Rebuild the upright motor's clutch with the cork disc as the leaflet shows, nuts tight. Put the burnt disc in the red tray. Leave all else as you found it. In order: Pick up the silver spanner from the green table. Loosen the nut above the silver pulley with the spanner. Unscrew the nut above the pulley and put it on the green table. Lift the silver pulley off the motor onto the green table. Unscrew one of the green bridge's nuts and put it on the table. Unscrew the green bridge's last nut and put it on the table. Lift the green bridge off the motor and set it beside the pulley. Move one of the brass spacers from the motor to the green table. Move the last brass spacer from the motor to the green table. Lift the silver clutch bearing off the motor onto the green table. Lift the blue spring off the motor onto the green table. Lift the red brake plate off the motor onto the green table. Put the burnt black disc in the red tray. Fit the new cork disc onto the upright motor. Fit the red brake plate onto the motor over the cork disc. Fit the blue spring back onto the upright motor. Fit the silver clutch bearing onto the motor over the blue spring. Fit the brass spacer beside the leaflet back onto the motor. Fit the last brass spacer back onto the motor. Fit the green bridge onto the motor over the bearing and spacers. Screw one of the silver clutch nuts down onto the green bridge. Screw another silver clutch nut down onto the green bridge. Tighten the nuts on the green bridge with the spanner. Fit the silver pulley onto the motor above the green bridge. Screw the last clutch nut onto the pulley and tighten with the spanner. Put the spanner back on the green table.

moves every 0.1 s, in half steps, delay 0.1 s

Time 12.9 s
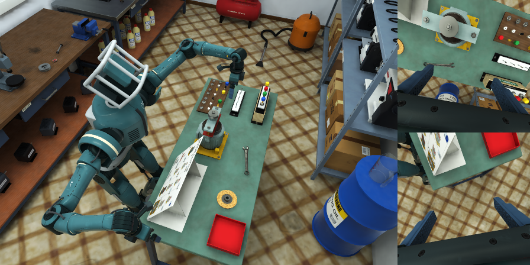C550 R458769350519596521588493452110e382749354 L554749537500600500526500597110e494714578

R561498530503526514500e564486492 Le498498500
R558498535503522514500e560480496
R554492535501520512500e556474499
R550490535499520512500e550470501
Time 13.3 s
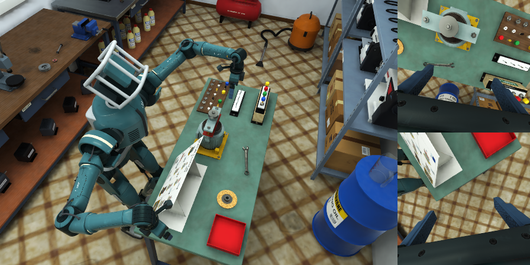C550 R470769356513597521577503437110e395747353 L554749537500600500526500597110e494714578

R543488534497518510500e549460505
R537486531495518511500e543458508
R533482525493518511500e535462509
R526482520493518509500e535456511
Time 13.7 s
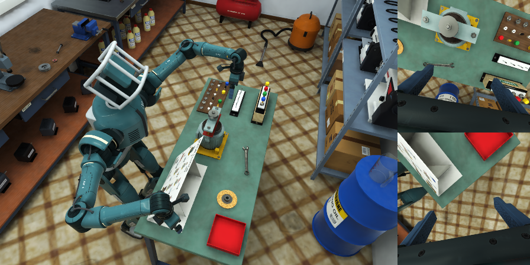C550 R480766363508598517567508426110e406739353 L554750537500600500526500597110e494714578

R522484516491518509500e523460512
R517482512491518507500e519462512
R515482507490518505500e517462512
R510484503490518505500e513464513
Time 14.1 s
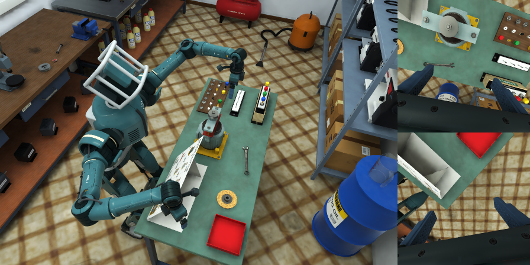C550 R485762367503599510556507417110e412730356 L554749537500600500526500597110e494714578

R508484503490516505500e511468513
R506486501492512503500e507474511
R504488500494510501500e505478510
R504490498494508501500e503482508
